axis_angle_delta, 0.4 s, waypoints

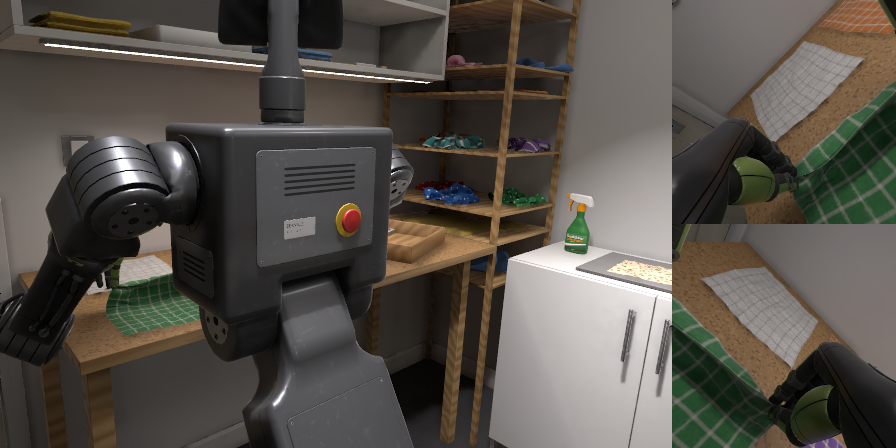R 565 -118 68, 9 0 -100, 98 17 9, 0, tips 16 36 123, 21 47 124, 4 42 124, -12 47 122, -27 49 109. L 563 89 69, 8 0 -100, -98 17 -8, 0, tips 16 -42 126, 21 -54 126, 6 -48 126, -12 -47 122, -27 -49 109. Base. Camera -555 401 453, 73 -64 -22, -65 -76 3

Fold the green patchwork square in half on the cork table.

right position: -2.5 0.2 1.0; rotation: 0.00 -1.00 0.01 2.9; thumb: 0.4 3.0 -1.4; index: -0.3 -1.8 -0.9; middle: 0.2 -0.5 -0.3; ring: 0.0 0.0 0.0; little: -0.1 0.0 0.0
left position: -2.5 0.2 1.0; rotation: 0.01 -1.00 0.01 2.9; thumb: 0.4 -3.9 -2.0; index: -0.1 2.2 -1.0; middle: -0.1 1.1 -0.6; ring: 0.0 -0.1 0.0; little: 0.0 0.0 0.0
base: 0.0 0.0 0.0
